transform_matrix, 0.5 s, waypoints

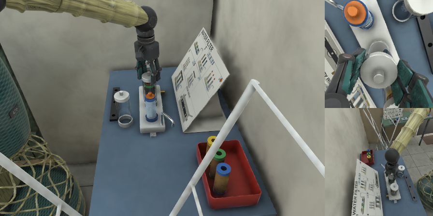R 718 157 177, 0 1 -100, -86 50 0, 55. Camera 870 -713 721, -9 77 -63, 100 9 -3
matrix: -0.505 -0.863 0.002 0.718 -0.863 0.505 0.010 0.157 -0.009 0.004 -1.000 0.177; gripper: 0.055

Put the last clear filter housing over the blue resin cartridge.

matrix: -0.498 -0.867 -0.001 0.719 -0.867 0.498 0.002 0.157 -0.001 0.002 -1.000 0.182; gripper: 0.076
